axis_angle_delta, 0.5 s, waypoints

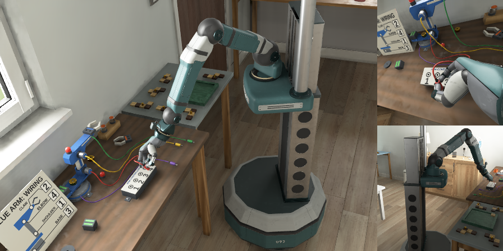R 581 412 806, 11 82 -57, 77 -43 -48, 2, tips 20 33 107, 19 56 108, 7 45 63. Base. Camera 294 1569 1896, 7 -79 -61, -100 -1 -9

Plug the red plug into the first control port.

position: 2.0 3.2 -0.4; rotation: 0.28 -0.92 0.29 21.6; gripper: 0.0; thumb: 0.0 1.8 -1.1; index: 0.4 -1.7 -1.2; middle: 0.0 0.0 0.0
base: 0.0 0.0 0.0
